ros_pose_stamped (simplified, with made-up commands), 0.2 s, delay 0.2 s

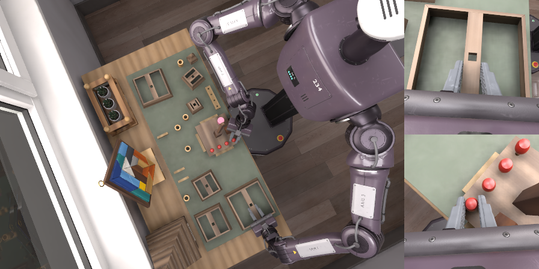R 335 58 67, 39 40 -83, 71 -71 0, 20. L 400 403 49, 3 -67 -74, -100 -4 0, 27. Base. Camera 520 84 1191, -5 -11 -99, -90 44 0
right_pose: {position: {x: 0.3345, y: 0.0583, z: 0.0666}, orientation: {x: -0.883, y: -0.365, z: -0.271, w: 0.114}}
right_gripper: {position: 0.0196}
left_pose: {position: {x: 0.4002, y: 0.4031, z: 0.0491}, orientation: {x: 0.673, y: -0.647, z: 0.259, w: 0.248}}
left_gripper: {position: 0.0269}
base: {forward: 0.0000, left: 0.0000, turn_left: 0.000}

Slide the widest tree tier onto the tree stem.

right_pose: {position: {x: 0.3339, y: 0.0565, z: 0.0661}, orientation: {x: -0.883, y: -0.365, z: -0.271, w: 0.114}}
right_gripper: {position: 0.0108}
left_pose: {position: {x: 0.4001, y: 0.4034, z: 0.0492}, orientation: {x: 0.673, y: -0.646, z: 0.259, w: 0.249}}
left_gripper: {position: 0.0000}
base: {forward: 0.0001, left: 0.0000, turn_left: 0.000}
